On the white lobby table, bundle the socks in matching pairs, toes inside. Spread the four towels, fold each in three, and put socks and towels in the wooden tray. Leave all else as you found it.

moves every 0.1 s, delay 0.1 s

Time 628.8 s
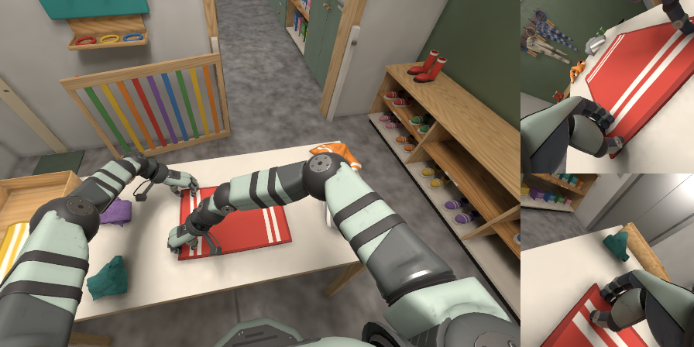C552 R446672311496600499402496482023t512520604i517555605m504556605r489556602e531588313 L436672358504600501402504482023t513479604i518444605m503444605r490445603e419592292 E490552

Rt501504500i500495500m500495500r500496500 Lt500495500i500505500m500505500r500506500
Rt501505500i500495500m500495500r500495500 Lt500495500i500505500m500505500r500506499
Rt500505500i500494500m500495500 Lt500495500i500505500m500505500r500506499
Rt500505500i500494500m500495500r500495500 Lt500495500i500505500m500505500r500506500
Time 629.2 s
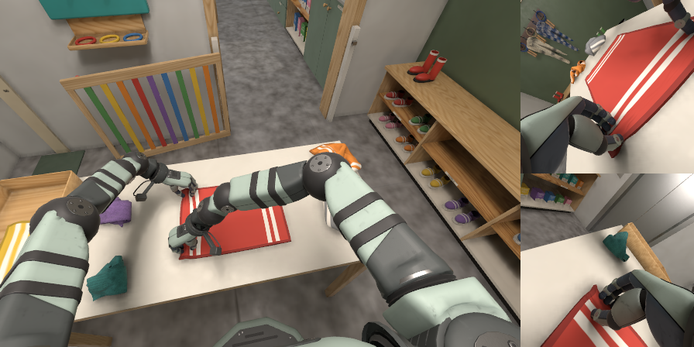C552 R446672311496600499402496482016t512522605i517551606m504551605r489552602e531588313 L436672358504600501402504482015t513476605i518448605m503449605r490451602e419592292 E490552

Rt500505500i500494500m500495500r500495500 Lt500494500i500505500m500506500
Rt500506500i500494499m500495500r500495500 L501502497t500494500i500506500m500506500r500505500
Rt501506500i500493499m500495500r500495500 Lt499494500i500506500m500506500r500506500
Rt501506500m500495500r500495500 Lt500493499i500506499m500506499
